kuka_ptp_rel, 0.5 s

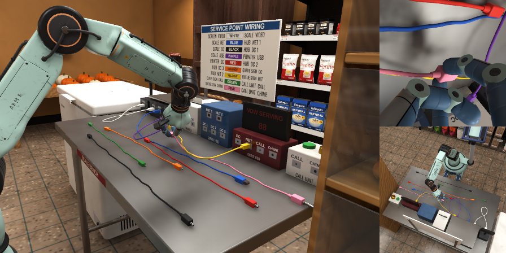R joints 7 15 90 43 61 -101, 561 84 838, 18 56 -81, 24 77 59, 20, tips 0 28 101, 12 2 142, -13 3 143. Torso joints 30. Base. Camera 31 -738 1153, 57 77 -28, 81 -59 1

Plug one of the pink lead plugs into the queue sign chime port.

PTP_REL {A1 3.56, A2 -12.46, A3 16.58, A4 4.10, A5 -12.38, A6 9.00}
GRIP(5.1)
